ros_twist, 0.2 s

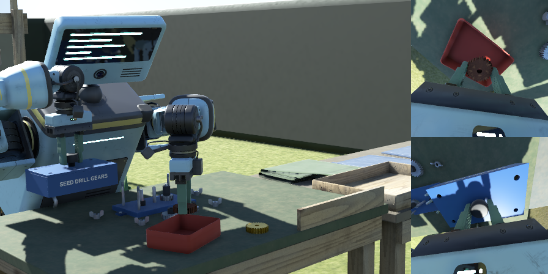R 303 -165 181, -1 1 -100, 0 -100 -1, 35. L 609 -42 88, 0 0 -100, -66 75 0, 52. Base. Camera 1812 -1030 490, -74 65 -15, 66 75 -2

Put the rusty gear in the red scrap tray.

right_twist: {linear: {x: 0.000, y: 0.000, z: 0.000}, angular: {x: 0.00, y: 0.00, z: 0.00}}
right_gripper: {position: 0.025}
left_twist: {linear: {x: 0.000, y: -0.001, z: -0.003}, angular: {x: 0.00, y: 0.00, z: 0.00}}
left_gripper: {position: 0.042}
cmd_vel: {linear: {x: 0.000, y: 0.000}, angular: {z: 0.00}}
